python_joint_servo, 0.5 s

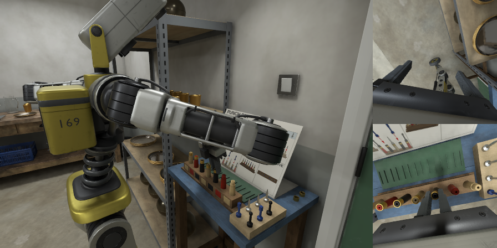R joints 69 42 -91 120 55 -84 -96, 395 -135 98, 26 -2 -97, -7 -100 0, 18. L joints 94 139 -106 134 -101 83 -133, 120 471 144, 0 0 -100, 78 -63 0, 110. Torso joints 485. Base. Camera -79 -628 482, 54 80 -28, 83 -56 -2
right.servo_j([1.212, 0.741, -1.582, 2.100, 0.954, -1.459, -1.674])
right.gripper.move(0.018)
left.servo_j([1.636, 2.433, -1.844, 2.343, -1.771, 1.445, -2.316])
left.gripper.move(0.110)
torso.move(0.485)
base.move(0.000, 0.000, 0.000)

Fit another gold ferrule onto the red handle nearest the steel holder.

right.servo_j([1.250, 0.744, -1.593, 2.113, 0.984, -1.464, -1.666])
right.gripper.move(0.033)
left.servo_j([1.636, 2.433, -1.843, 2.343, -1.770, 1.446, -2.317])
